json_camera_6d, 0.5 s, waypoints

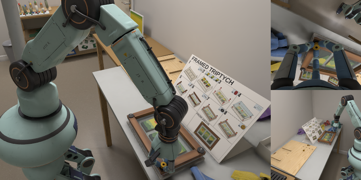R 100 262 659, 1 81 59, -32 -56 77, 16, tips 0 -14 146, 15 8 147, -15 9 146. Base. Camera 1478, -1 -81 -59
{"arm": {"position": [0.100, 0.262, 0.659], "rotation": [-0.949, 0.196, -0.247, -0.315, -0.560, 0.766], "gripper": 0.016, "thumb": [0.000, -0.014, 0.146], "index": [0.015, 0.008, 0.147], "middle": [-0.015, 0.009, 0.146]}, "base": [0.000, 0.000, 0.000]}

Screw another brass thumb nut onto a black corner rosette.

{"arm": {"position": [0.098, 0.262, 0.659], "rotation": [-0.707, -0.408, 0.578, 0.707, -0.423, 0.566], "gripper": 0.001, "thumb": [0.000, -0.001, 0.140], "index": [-0.003, 0.000, 0.137], "middle": [0.000, 0.000, 0.138]}, "base": [0.000, 0.000, 0.000]}
